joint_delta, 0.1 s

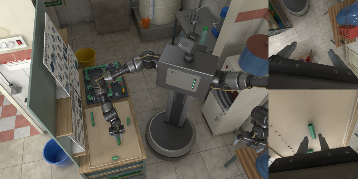R joints 78 49 -103 100 -57 -14 102, 518 -326 57, 17 12 -98, -57 82 0, 35. L joints -20 133 24 115 -68 34 138, 419 446 399, 0 0 -100, 0 100 0, 110. Torso joints 819. Camera 1038 70 1549, -53 -25 -81, -38 92 -3

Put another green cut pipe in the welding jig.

R497500500497503499497500
